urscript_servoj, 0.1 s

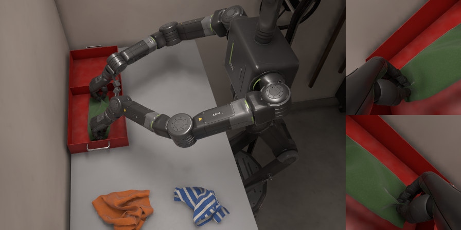R joints 56 31 -60 70 40 -57 33, 632 -219 31, 0 0 -100, 100 6 0, 0, tips 15 39 124, 21 52 126, 5 52 125, -13 51 122, -29 53 110. L joints 73 3 -90 51 45 -55 59, 635 -21 32, 0 0 -100, -100 8 0, 0, tips 16 -41 124, 21 -55 127, 4 -50 125, -13 -51 122, -28 -53 110. Torso joints 360. Base. Camera 488 869 1234, -12 -61 -79, -98 18 0
servoj([0.9855, 0.5486, -1.0400, 1.2232, 0.7001, -1.0027, 0.5831]) # right
rq_move(255) # right
set_thumb([0.015, 0.039, 0.124]) # right
set_index([0.021, 0.052, 0.126]) # right
set_middle([0.005, 0.052, 0.125]) # right
set_ring([-0.013, 0.051, 0.122]) # right
set_little([-0.029, 0.053, 0.110]) # right
servoj([1.2710, 0.0451, -1.5671, 0.8985, 0.7775, -0.9656, 1.0247]) # left
rq_move(255) # left
set_thumb([0.016, -0.041, 0.124]) # left
set_index([0.021, -0.055, 0.127]) # left
set_middle([0.004, -0.050, 0.125]) # left
set_ring([-0.013, -0.051, 0.122]) # left
set_little([-0.028, -0.053, 0.110]) # left
set_torso([0.360])
set_base([0.000, 0.000, 0.0000])

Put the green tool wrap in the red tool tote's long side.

rq_move(191) # right
set_thumb([0.016, 0.026, 0.124]) # right
set_index([0.021, 0.069, 0.126]) # right
set_middle([0.004, 0.069, 0.125]) # right
set_ring([-0.013, 0.068, 0.123]) # right
set_little([-0.028, 0.069, 0.110]) # right
rq_move(191) # left
set_thumb([0.015, -0.025, 0.124]) # left
set_index([0.021, -0.071, 0.127]) # left
set_middle([0.004, -0.065, 0.125]) # left
set_ring([-0.013, -0.068, 0.122]) # left
set_little([-0.027, -0.068, 0.110]) # left
set_base([0.000, 0.000, -0.0001])
